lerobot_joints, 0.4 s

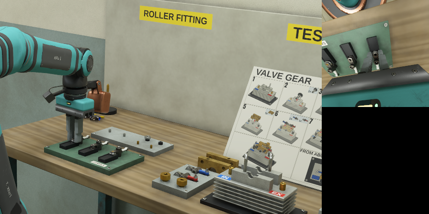R joints -35 -26 129 0 77 22, 330 188 41, 0 0 -100, -22 98 0, 18. Camera -470 -1083 551, 64 72 -26, 76 -65 6
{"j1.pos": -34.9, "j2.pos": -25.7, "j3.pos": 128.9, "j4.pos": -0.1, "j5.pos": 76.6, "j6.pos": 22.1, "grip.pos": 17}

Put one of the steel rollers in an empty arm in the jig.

{"j1.pos": -34.8, "j2.pos": -25.7, "j3.pos": 128.2, "j4.pos": 0.0, "j5.pos": 77.3, "j6.pos": 22.0, "grip.pos": 30}
